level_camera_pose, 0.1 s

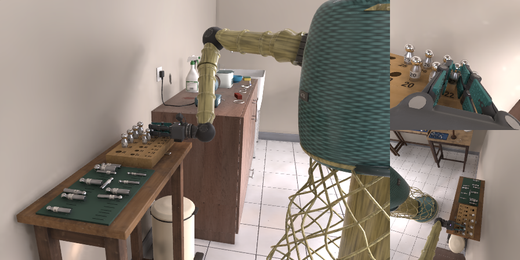R -180 432 1340, -97 2 24, 24 0 97, 21. Camera 510, 0 31 95, 100 0 0
R455608585403502524524500597021

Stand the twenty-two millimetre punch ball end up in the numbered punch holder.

R455610585403502524524500597000
